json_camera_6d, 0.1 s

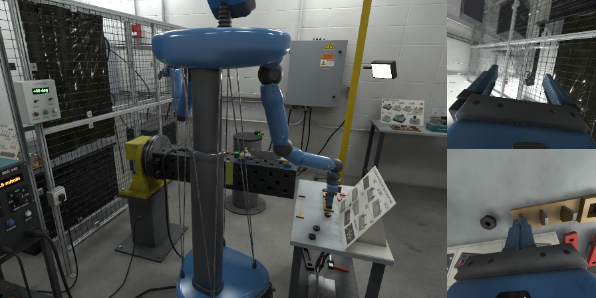R 588 301 1491, -2 95 32, 31 -30 90, 5. L -401 -508 1904, -42 14 89, -89 14 -44, 94. Base. Camera 791, 1 -95 -31
{"right": {"position": [0.588, 0.301, 1.491], "rotation": [-0.949, -0.114, 0.292, 0.314, -0.297, 0.902], "gripper": 0.005}, "left": {"position": [-0.401, -0.508, 1.904], "rotation": [0.187, 0.980, -0.069, -0.887, 0.138, -0.442], "gripper": 0.094}, "base": [0.000, 0.000, 0.000]}

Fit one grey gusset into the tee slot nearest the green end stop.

{"right": {"position": [0.589, 0.287, 1.486], "rotation": [-0.949, -0.114, 0.293, 0.314, -0.297, 0.902], "gripper": 0.000}, "left": {"position": [-0.401, -0.508, 1.904], "rotation": [0.187, 0.980, -0.069, -0.887, 0.138, -0.442], "gripper": 0.094}, "base": [0.000, 0.000, 0.000]}
